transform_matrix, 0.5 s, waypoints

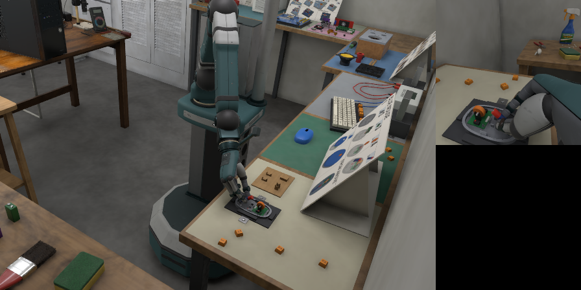R 510 391 31, 4 66 -75, 100 -7 0, 0, tips 15 37 125, 16 57 126, 7 45 65. Base. Camera 1291 665 720, -76 -37 -54, -48 87 8
matrix: 0.050 0.998 0.041 0.510 0.751 -0.065 0.657 0.391 0.659 -0.002 -0.752 0.031; gripper: 0.000; thumb: 0.015 0.037 0.125; index: 0.016 0.057 0.126; middle: 0.007 0.045 0.065
base: 0.000 0.000 0.000

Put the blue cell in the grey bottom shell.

matrix: 0.053 0.998 0.039 0.510 0.756 -0.065 0.651 0.391 0.653 -0.005 -0.758 0.022; thumb: 0.016 0.041 0.123; index: 0.017 0.051 0.124; middle: 0.007 0.044 0.066
base: 0.001 0.000 0.000
